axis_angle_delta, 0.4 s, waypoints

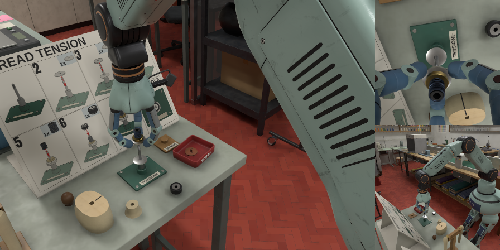R 566 19 106, 0 0 -100, -90 44 0, 26, tips 0 -21 146, 19 10 146, -18 10 146. Base. Camera 35 195 527, 71 -40 -58, -50 -87 -1

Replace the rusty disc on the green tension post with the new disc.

position: 0.2 0.0 -0.8; rotation: 0.25 -0.96 -0.15 0.4; gripper: 1.2; thumb: 0.0 0.7 -0.3; index: -1.1 -0.6 -0.5; middle: 1.0 -0.5 -0.5
base: 0.0 0.0 0.0
